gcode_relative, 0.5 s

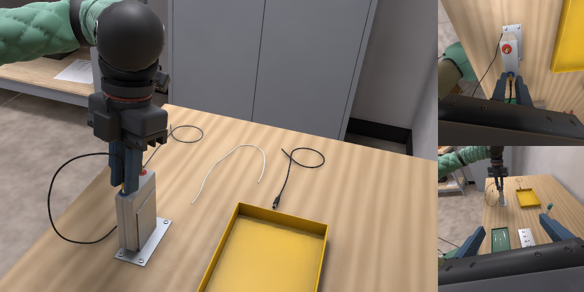R 618 -123 296, 19 87 -46, 97 -11 21, 110. L 634 282 137, -2 -17 -99, 92 -39 5, 18. Camera 877 -197 553, -18 81 -55, 97 25 6

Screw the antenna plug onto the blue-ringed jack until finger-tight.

T1 G91 G1 X-0.1 Y-1.1 Z0.0
T2 G91 G1 X-0.1 Y-1.9 Z0.2 A8.2 B-0.7 C-11.2 S16.2
